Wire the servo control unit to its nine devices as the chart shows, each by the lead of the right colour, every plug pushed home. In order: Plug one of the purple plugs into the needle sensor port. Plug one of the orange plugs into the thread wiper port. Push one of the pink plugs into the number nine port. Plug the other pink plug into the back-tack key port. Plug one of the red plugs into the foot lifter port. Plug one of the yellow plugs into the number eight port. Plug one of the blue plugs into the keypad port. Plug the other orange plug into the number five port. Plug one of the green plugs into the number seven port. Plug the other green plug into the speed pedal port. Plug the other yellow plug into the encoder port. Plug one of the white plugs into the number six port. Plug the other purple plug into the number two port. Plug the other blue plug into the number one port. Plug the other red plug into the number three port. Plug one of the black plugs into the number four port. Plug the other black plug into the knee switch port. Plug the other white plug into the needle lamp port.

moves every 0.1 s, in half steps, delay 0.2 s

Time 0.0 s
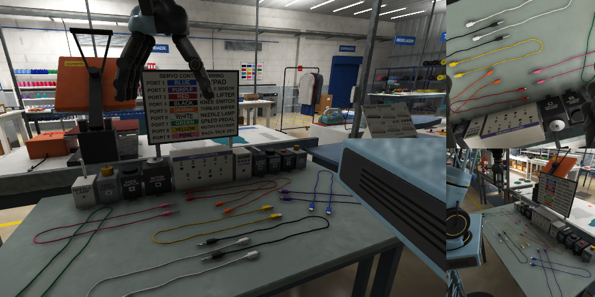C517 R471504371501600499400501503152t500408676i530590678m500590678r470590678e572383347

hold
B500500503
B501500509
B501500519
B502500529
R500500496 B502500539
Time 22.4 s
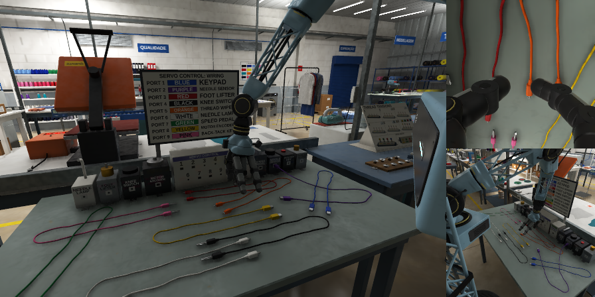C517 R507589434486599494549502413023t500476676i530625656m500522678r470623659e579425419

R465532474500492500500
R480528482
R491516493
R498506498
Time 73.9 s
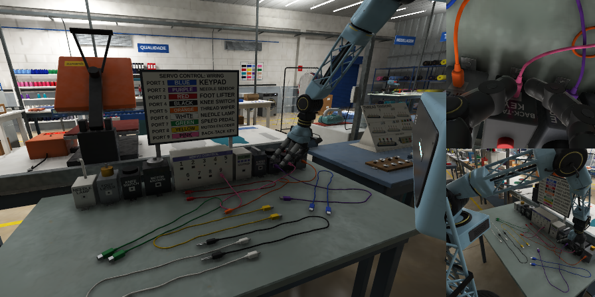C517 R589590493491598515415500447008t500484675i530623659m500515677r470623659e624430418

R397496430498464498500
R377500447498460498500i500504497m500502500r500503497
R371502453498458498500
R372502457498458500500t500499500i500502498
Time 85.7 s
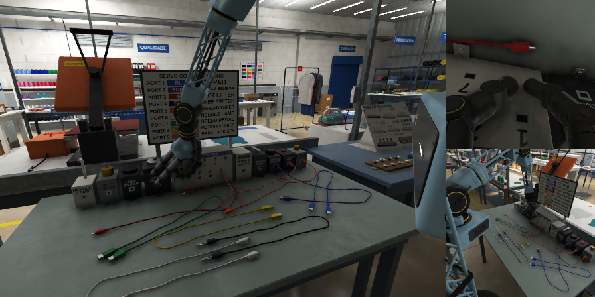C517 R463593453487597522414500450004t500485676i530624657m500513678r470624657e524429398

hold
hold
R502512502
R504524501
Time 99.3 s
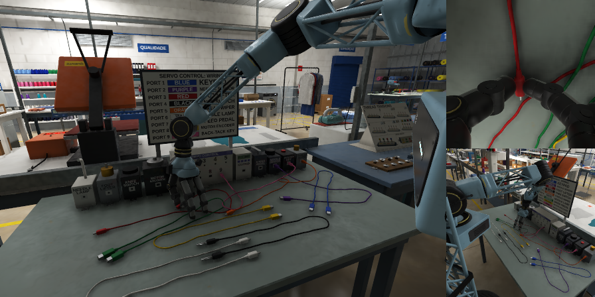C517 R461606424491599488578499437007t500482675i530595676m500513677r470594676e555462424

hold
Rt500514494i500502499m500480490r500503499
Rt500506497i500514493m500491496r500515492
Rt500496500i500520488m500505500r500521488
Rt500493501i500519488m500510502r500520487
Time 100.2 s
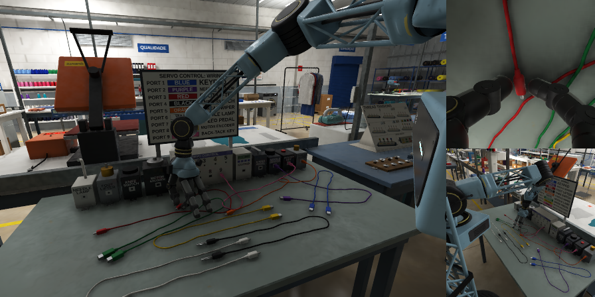C517 R461606424490599488578500437020t500477676i530617663m500521678r470618663e556462425

hold
hold
R500500502500486500500
R500500502500472498500
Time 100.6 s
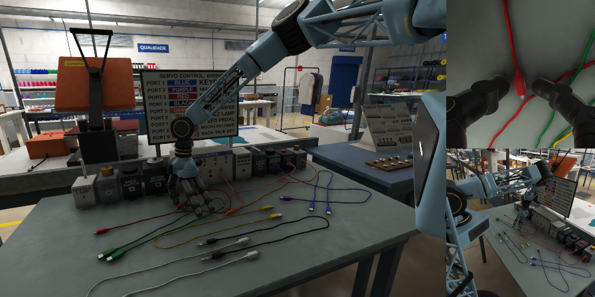C517 R461606424490599488578500437024t500475676i530625656m500523678r470624657e556462425

R500502504500466498500
R500502502500466500500e502524504
R500502502500468500500
R500502504500472500500
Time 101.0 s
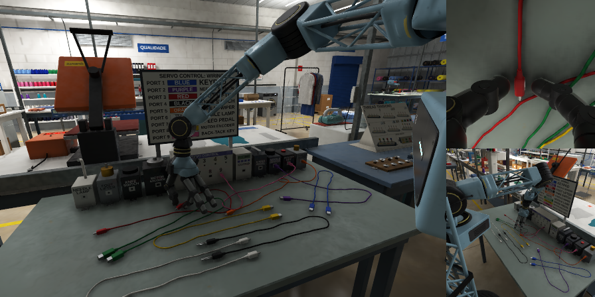C517 R461606424494599486590500456024t500476676i530625657m500523678r470624657e556466425

R500502502500484500500
hold
hold
hold
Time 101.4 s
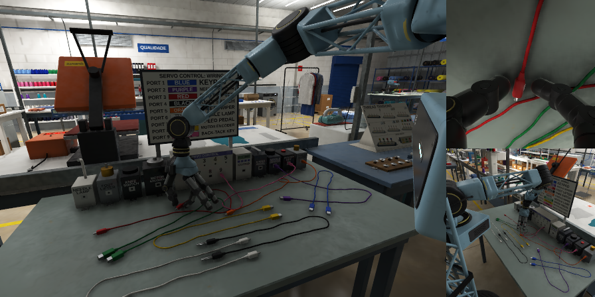C517 R462606425495599485595500468023t500476675i530625657m500522678r470624657e557468425

Rt500503500m500497500
Rt500504500m500495500
hold
Rt500504500m500495500
Rt500504500m500495500
Rt500504500m500495500
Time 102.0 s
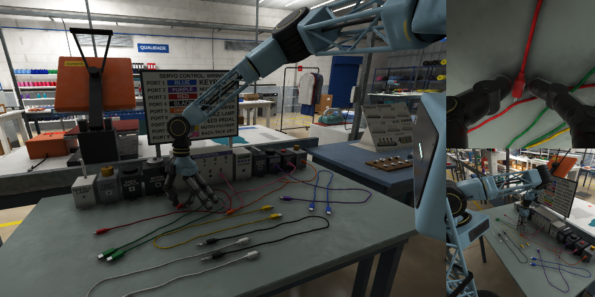C517 R462606425495599485595500468016t500478676i530625657m500518678r470624657e557467425

Rt500504500m500495500
Rt500501500m500499499
Rt500510496i500496503m500484493r500497503
Rt500520491i500493506m500469484r500493506
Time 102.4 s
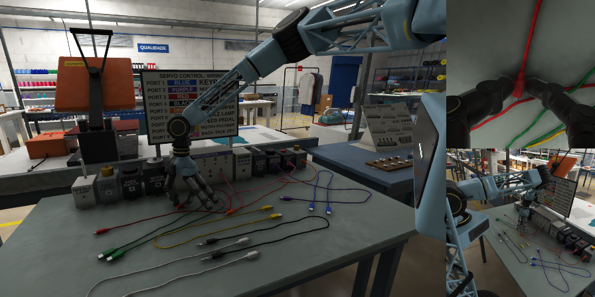C517 R462606425495599485595500468010t500481676i530625657m500515678r470624657e557467425

Rt500527486i500493506m500461476
Ri500492506m500463477r500492506
Rt500527486i500492506m500463477r500492506
Ri500492506r500492506
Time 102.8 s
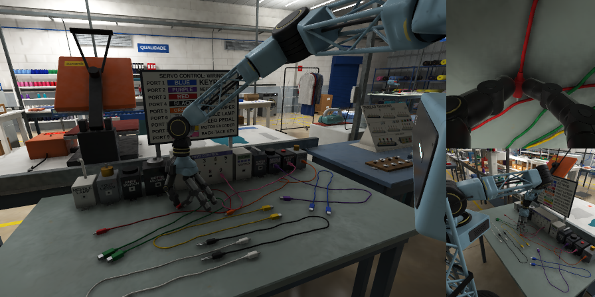C517 R462606425495599485595500468006t500482675i530618662m500511677r470618662e557468425

Rt500526487i500492505r500492505
Ri500492505r500492505
Ri500492505m500463478r500492505
Ri500492505r500492505
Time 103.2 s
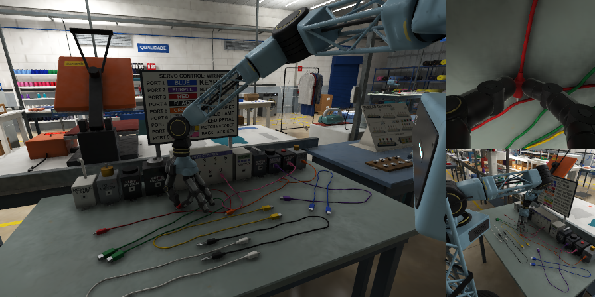C517 R462606425495599485595500468006t500483675i530610668m500511677r470610668e557468425

Ri500492504r500493504
R500492500
R500478500
R492460497500504500500i500497501
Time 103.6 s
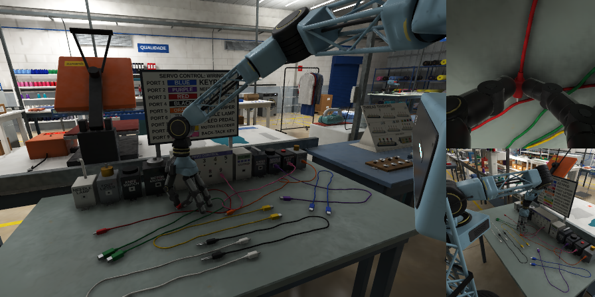C517 R462606425495599485595500468006t500482675i530599675m500511677r470600675e557467425

R479448494500514500500e500468496
R463446490500530500500
R452454486500544500500
R444466485500554500500
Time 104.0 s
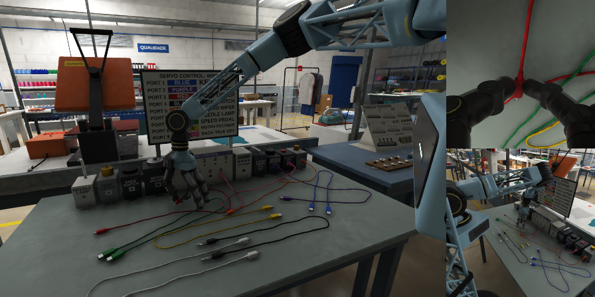C517 R459597424494599486592500461006t500483675i530595676m500511677r470599675e556461424

R441478483500558500500
R444486485500558500500
R448490484500558500500
R448490486500558502500e452476474
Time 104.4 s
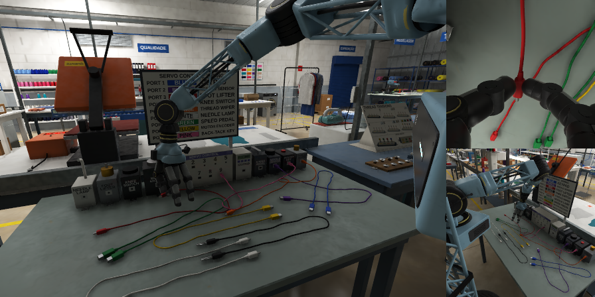C517 R449592421490599489574500433006t500483675i530595676m500511677r470599675e549455421

R450492486500558502500e450480472
R452496486500558500500e445478466
R450496486500558500500e441480463
R450496486500558500500
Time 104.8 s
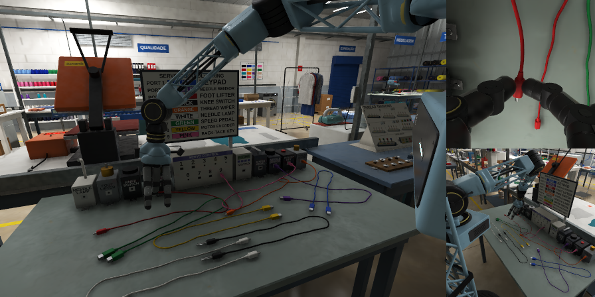C517 R438590418486599493540500408006t500483675i530595676m500511677r470599675e539450415

R452496486500558502500
R452496486502558502500
R450496486502558500500
R448498486500558500500
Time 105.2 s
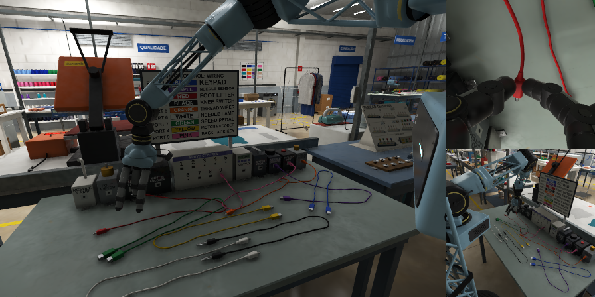C517 R426589415484599500493499400006t500483675i530595676m500511677r470599675e523445404

R446498488500558500500
R444500491500558500500
R443502493502558500500e442520451
R442510501502558500500e442534453
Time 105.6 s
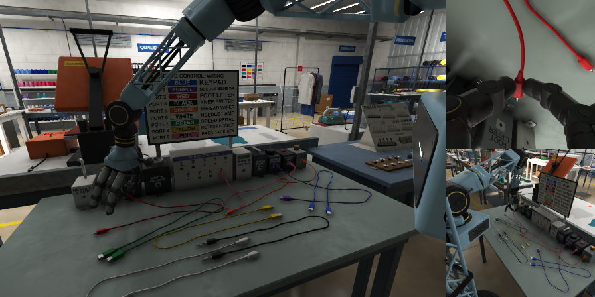C517 R417589413486599506457499410006t500483675i530595676m500511677r470599675e513445396

R441518509500558500500
R440524519500552500500
R447530529502544500500
R458528535502530502500
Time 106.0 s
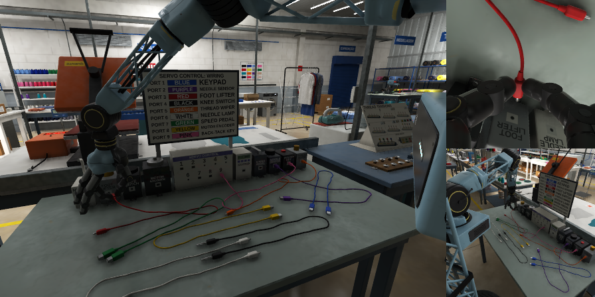C517 R403592414491599511420500440006t500483675i530595676m500511677r470599675e498456384

R470520536
R483510528
R494504515
hold
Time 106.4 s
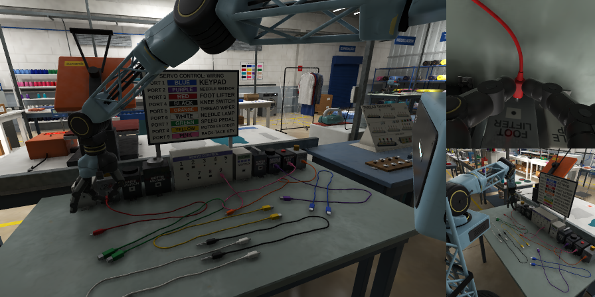C517 R395597421494599513411500455006t500483675i530595676m500511677r470599675e494468381

hold
hold
hold
hold
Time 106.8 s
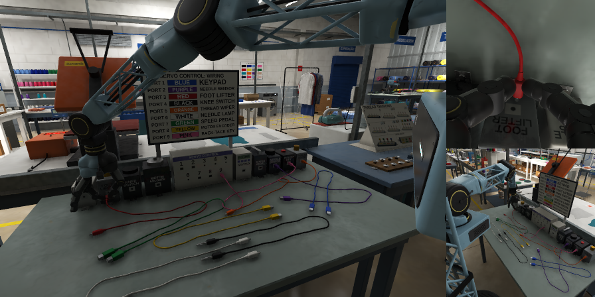C517 R395597422493599514411500454006t500483675i530595676m500511677r470599675e494469381

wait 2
Rt500527486i500513493r500513492
Ri500516491r500516490
Ri500516491r500516490
Ri500515489r500515489
Ri500513490r500512490
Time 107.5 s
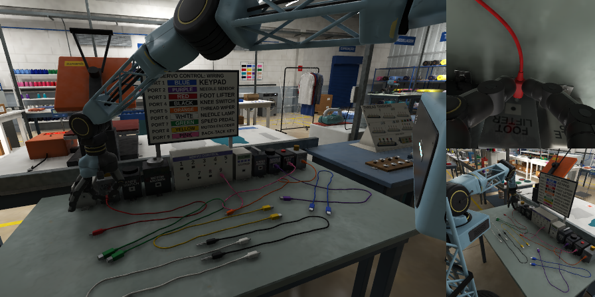C517 R395597422493599514411500454006t500483675i530607669m500511677r470611668e494469381

Ri500511492
Ri500506496r500505495
Ri500505496
hold
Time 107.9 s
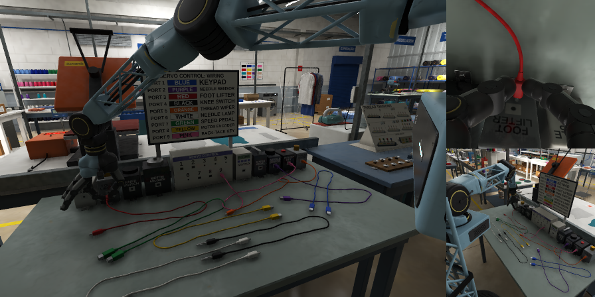C517 R395597422493599514411500454006t500483675i530623658m500511677r470624657e494469381

hold
R500500502500502500500
R499500510500506500500
R496500517
R496500517
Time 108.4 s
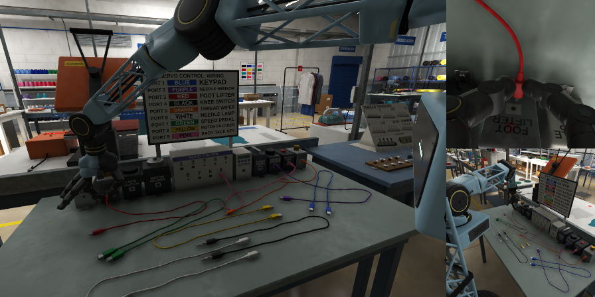C517 R395597422493599514411500455006t500483675i530626655m500511677r470626655e494469381

R496500517500502500500
R496498517
R496498513
hold
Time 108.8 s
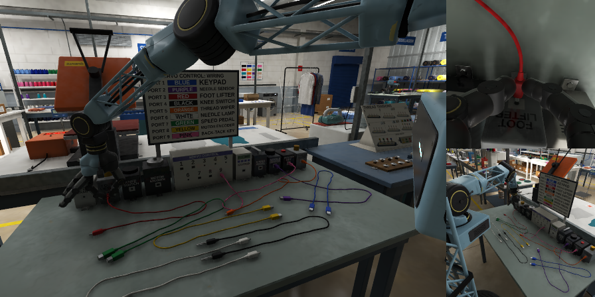C517 R394597426494599514410500457006t500483675i530626655m500511677r470626655e493472381

hold
hold
R499500506502498500500
R497500512502496500500
R496500517502492502500
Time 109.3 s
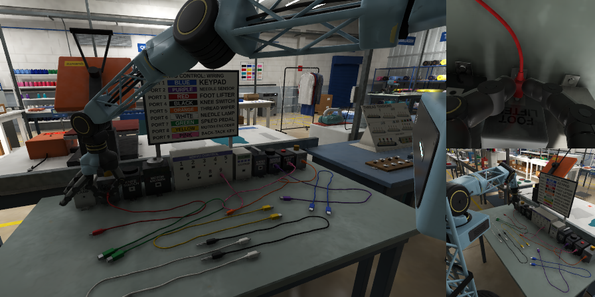C517 R393597427494599514410500457005t500483675i530626655m500511677r470626655e493474381

R494500519504490501500
R494500517504492501500
hold
hold
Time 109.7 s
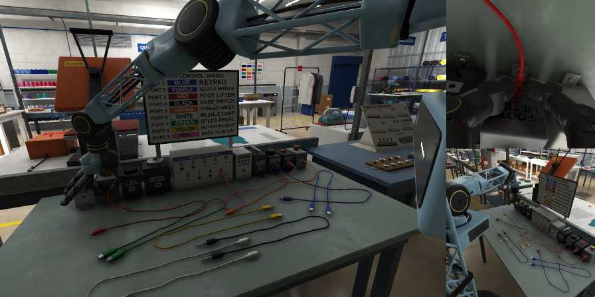C517 R393597428493599515412501452005t500483675i530626655m500511677r470626655e493474381

R497500510
R497500508t500521490m500471485
R500496502t500507497m500489496
R503490492t500499500m500500501
R509476477500500502500m500500499
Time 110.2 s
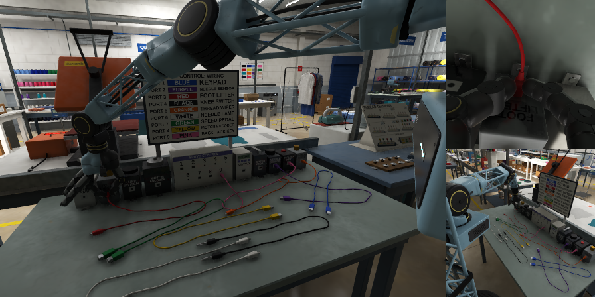C517 R393597428493599515412501452006t500483675i530626655m500512677r470626655e493474381

R515462460500502500500t500499500m500500499
R525458441500510500500t500498500m500502499
R533468423500518500500t500493501i500499501m500508501r500499501
R562480432498524500500t500493501m500509501
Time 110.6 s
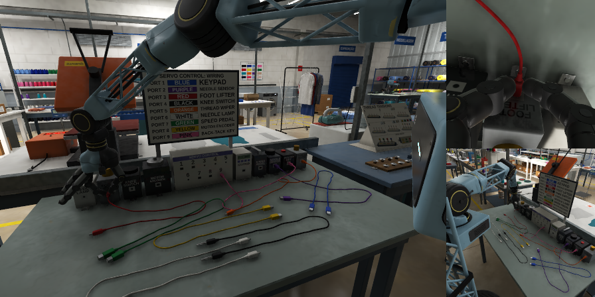C517 R395591423492598516412500453007t500482675i530626655m500512677r470626655e495460381

R593488450498530500500t500495501
R618494479498534498500i500499501m500504500
R627498497498538498500m500502500e535422504
R630502508496542499500
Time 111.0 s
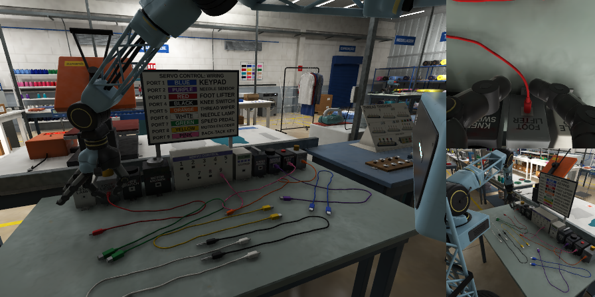C517 R410588410494598518404499471022t500476676i530626656m500521678r470625656e498439377

R630504512496544499500
R631504514498544498500
R628502510498546498500
R628502512498548498500
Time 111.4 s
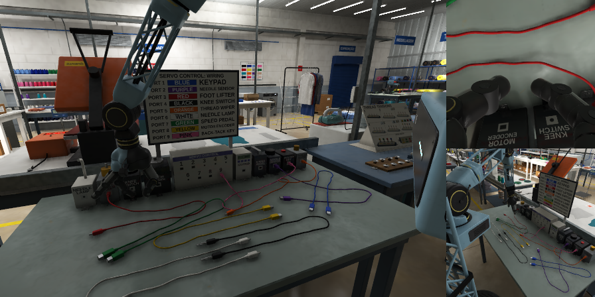C517 R437588412499599517400499501023t500476676i530625657m500522678r470625656e504426377

R629502514498548498500
R628504512498548498500
R628504512498546500500
R631504514498546500500
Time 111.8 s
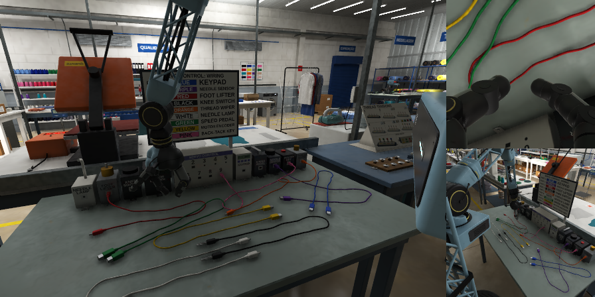C517 R461588414504599516405499530023t500476676i530625657m500522678r470625656e508419376

R629502514498546498500
R628502512498544498500
R628502512500542498500
R630502512500538500500
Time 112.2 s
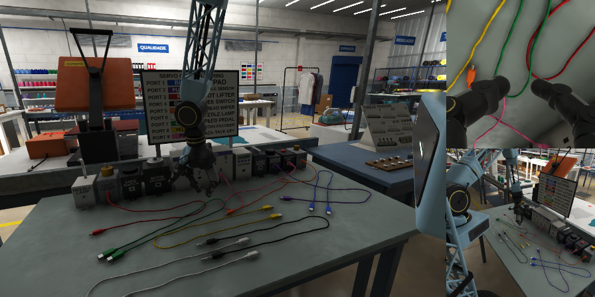C517 R487589417508599513420498560023t500476676i530625657m500522678r470625656e514413378

R626504513500536500500
R620508511498532500500
R610514511498528498500
R592524507500520498500
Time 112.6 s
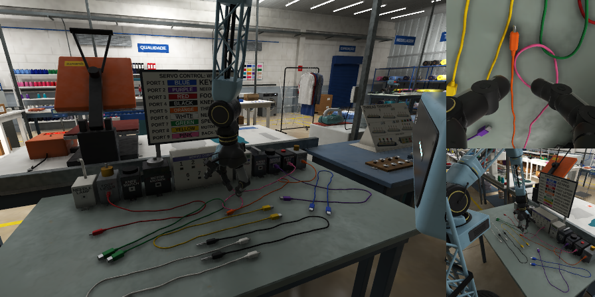C517 R514589419511599510441498580023t500476676i530625657m500522678r470625656e522409382

R571532503500512500500
R544534501500506500500
R528532501
R512520501
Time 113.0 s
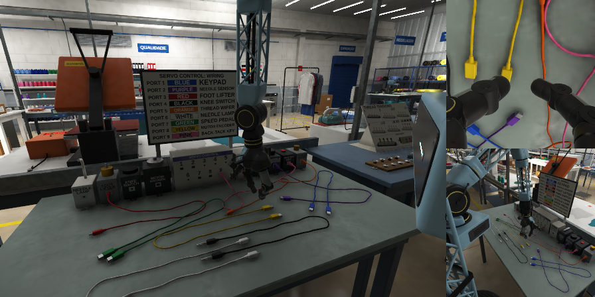C517 R534594420512599508454499589023t500476676i530625657m500522678r470625656e528412390

hold
hold
hold
R503508494500500498500
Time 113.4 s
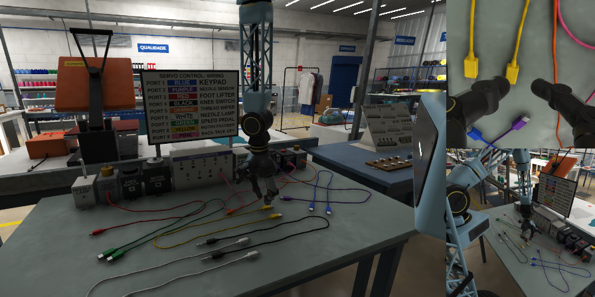C517 R537598420513599508455499589023t500476676i530625657m500522678r470625656e527416392

R507518489500502498500
R505528489
R503530492
R503528494500500498500
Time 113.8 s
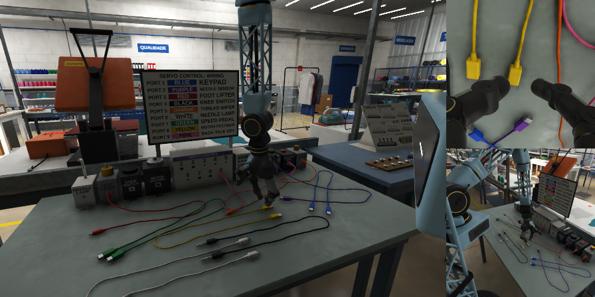C517 R538601419514599508455499590023t500476676i530625657m500522678r470625656e525419392

R502520498
R500510500
hold
hold
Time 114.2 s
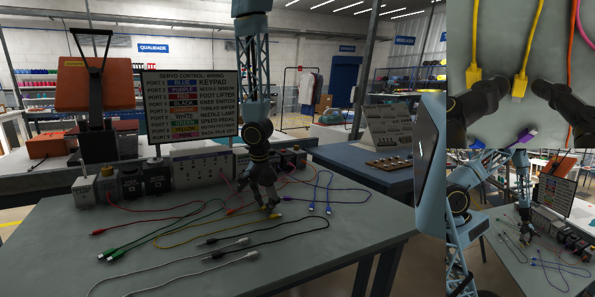C517 R539605418515599507455500590023t500476676i530625657m500522678r470625656e522423393

Rt500501500m500499500
Rt500504500m500495500
hold
Rt500504500m500495500
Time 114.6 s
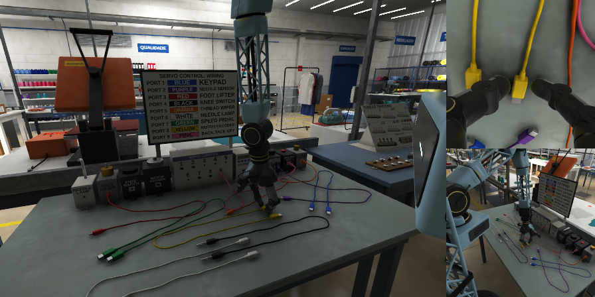C517 R539606418515599507455500590022t500476676i530625657m500521678r470625656e522423393

Rt500505500m500495500
Rm500495500
Rt500502500m500499500
Rt500509496i500498502m500485493r500497503
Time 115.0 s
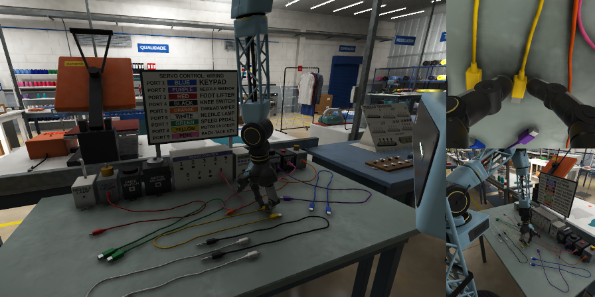C517 R539605418515599507455500590013t500479676i530625657m500516679r470625656e522423393

Rt500519491i500495505m500471484r500494505
Rt500527486i500491508m500461476r500493506
Ri500491507m500463478r500492506
Ri500492506m500463479r500492506
Ri500492506r500492506
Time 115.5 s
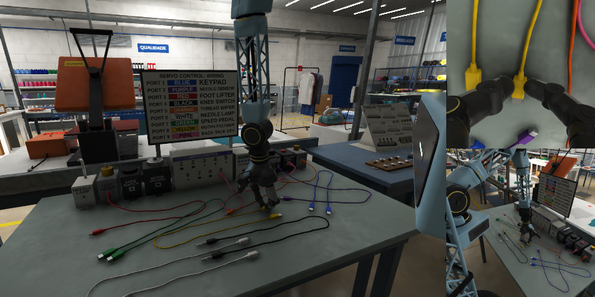C517 R539606418515599507455500590009t500481675i530619662m500513676r470619661e522423393

Ri500492505r500492505
Ri500492505r500492505
Rr500492505
Ri500494503r500492505
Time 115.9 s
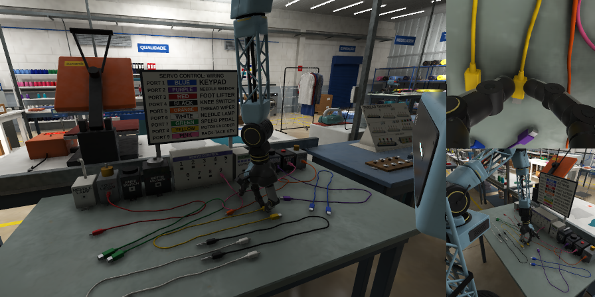C517 R539606418515599507456500590009t500482675i530610669m500513676r470611668e522423393

R500498500i500494503r500492504
R500486500t500525488i500494503r500492504
R500470502i500494503r500494503
R497448504500494500500
